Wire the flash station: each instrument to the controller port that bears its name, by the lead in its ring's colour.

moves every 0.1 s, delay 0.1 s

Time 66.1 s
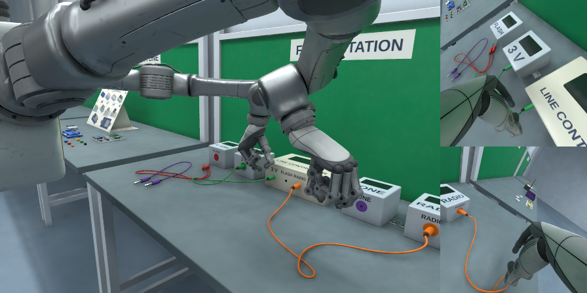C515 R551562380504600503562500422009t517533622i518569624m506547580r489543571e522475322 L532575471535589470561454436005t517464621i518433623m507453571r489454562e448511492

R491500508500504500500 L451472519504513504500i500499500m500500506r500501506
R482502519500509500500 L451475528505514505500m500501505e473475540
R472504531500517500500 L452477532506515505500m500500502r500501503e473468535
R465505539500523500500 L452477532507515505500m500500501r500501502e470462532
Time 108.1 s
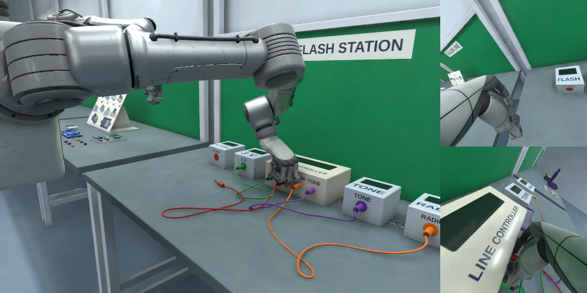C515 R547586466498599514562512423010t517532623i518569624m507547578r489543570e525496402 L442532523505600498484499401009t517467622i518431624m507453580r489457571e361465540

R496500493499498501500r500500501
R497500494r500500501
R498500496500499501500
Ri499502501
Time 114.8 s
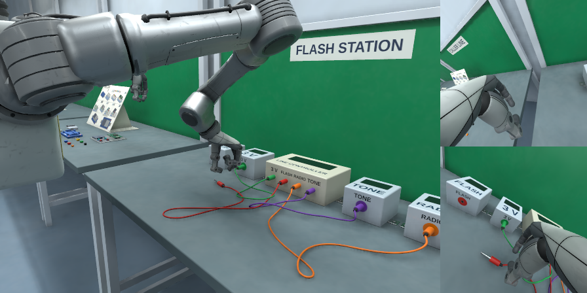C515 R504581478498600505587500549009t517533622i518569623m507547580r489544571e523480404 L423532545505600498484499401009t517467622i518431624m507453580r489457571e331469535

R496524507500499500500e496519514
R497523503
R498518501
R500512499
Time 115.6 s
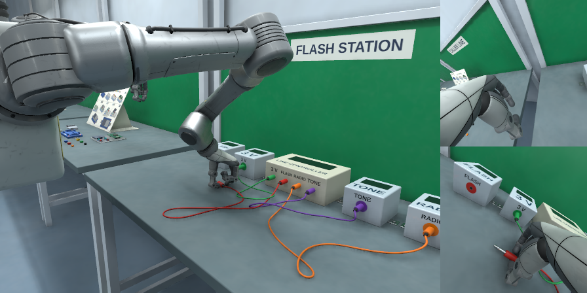C515 R502595481497600504587500550009t517533622i518569623m507547580r489544571e521490411 L424532545505600498484499401009t517467622i518431624m507453580r489457571e331469535

hold
hold
Rt500503500i500498501
Rt501504500i500497501
R499501498t501504500i500496501
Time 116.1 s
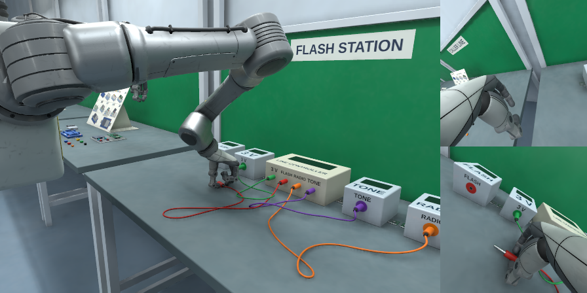C515 R502595481498600505587500550007t517534622i518568623m507547580r489544571e521490410 L423532545505600498484499401009t517467622i518431624m507453580r489457571e332469535

Rt500504500i500496501
Rt501504500i501496501
Rt500501500i500501500
Rt501514494i502487493m500500499r500500499
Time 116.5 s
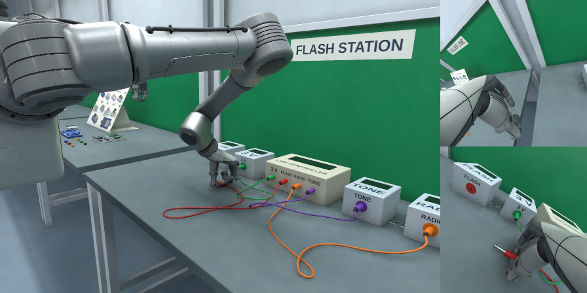C515 R502594481498600505587500550002t517537622i519564624m507547580r489544571e521490410 L423532545505600498484499401009t517467622i518431624m507453580r489457571e332469535

Rt503528486i505474483m500500496r500500497
Rt505536479i508467475
Rt505535480i508468477m500500497r500500497
R500497499t504535480m500500497r500500497
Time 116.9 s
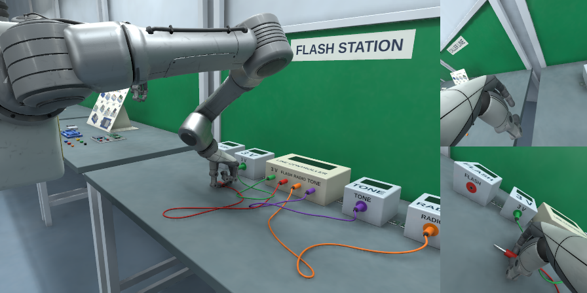C515 R502595481497600505587500550000t518541621i519563622m507547576r489544568e521490411 L424532545505600498484499401009t517467622i518431624m507453580r489457571e331469535

R500492499t504534481i508468476m500500497r500500497
R500483499500501501500t504533481m500500497r500500497
R499473500499504501500t504533481i508467476m500500497r500501497
R493468506498513504500t504533481m500500497r500501497
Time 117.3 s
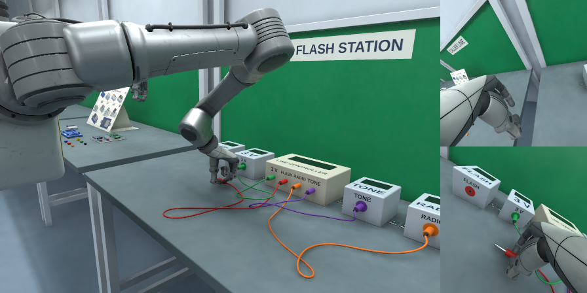C515 R502590481497600504587501549000t518541621i519563622m507547572r489544565e521488410 L424532545505600498484499401009t517467622i518431624m507453580r489457571e331469535

R484470516497525508500t504533481m500500497r500501497
R476477524497534512500t504533481m500501497
R473488526498537513500t504533481r500501498
R472495526500538514500t504533481
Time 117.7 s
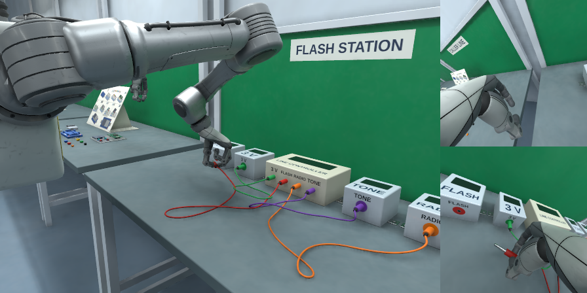C515 R494579489486599504598514512000t518541621i519563622m507548569r489545561e516485416 L423532545505600498484499401009t517467622i518431624m507453580r489457571e331469535

R473499525501538514500t504533481r500501499
R473500525503538513500t504533481
R472501526506538512500t504533481
R472501525507535511500t504533481
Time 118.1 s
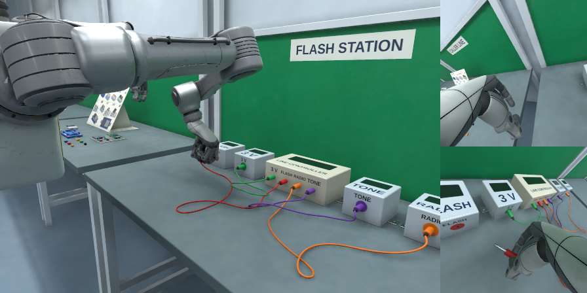C515 R482579500473594518586533460000t518541621i519563622m507548568r489546560e509493427 L424532545505600499484499401009t517467622i518431624m507453580r489457571e332469535

R475501522506529509500t504533481
R481500517505520506500t504533481
R486499512504513503500t504533481
R492499506503507502500t504533481
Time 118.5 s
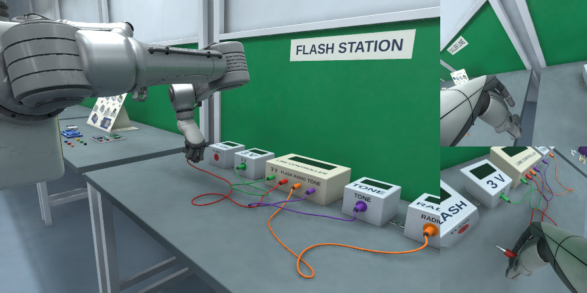C515 R473580510473589536561545435000t518541621i519563622m507548568r489546560e503500433 L423532545505600498484499401009t517467622i518431624m507453580r489457571e332469535

R496499502502503501500t504533481
Rt504533481
R499499499t504533481
Rt504533481
Rt504533481
Rt504533481
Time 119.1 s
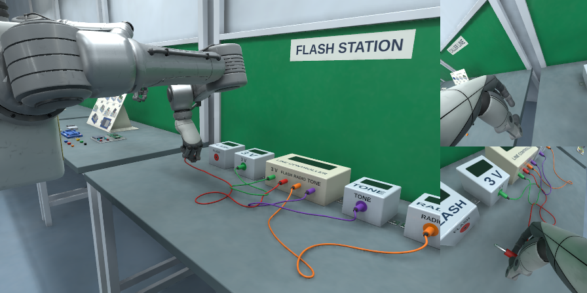C515 R471579512473588539558547433000t518541621i519563622m507548568r489546560e501501435 L424532545505600498484499401009t517467622i518431624m507453580r489457571e332469535

R504503503500501500500t504533481
R511509510t504533481
R518513516t504533481
R524512521500501500500t504533481
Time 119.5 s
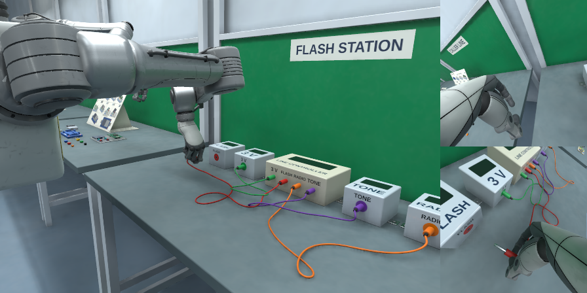C515 R474582515473588539557547432000t518541621i519563622m507548568r489546560e500503436 L423532545505600498484499401009t517467622i518431624m507453580r489457571e332469535

R525509522t504533481
R522506518t504533481
R517503513t504533481
R512500509t504533481
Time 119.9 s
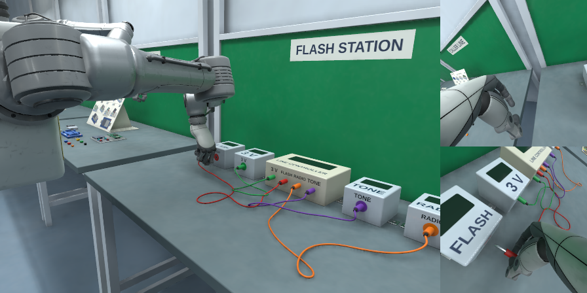C515 R484586524473588538556546432000t518541621i519563622m507548568r489546560e495508440 L424532545505600498484499401009t517467622i518431624m507453580r489457571e332469535

R509499507t504533481
R509499506t504533481
R509499506t504533481
R508499506t504533481
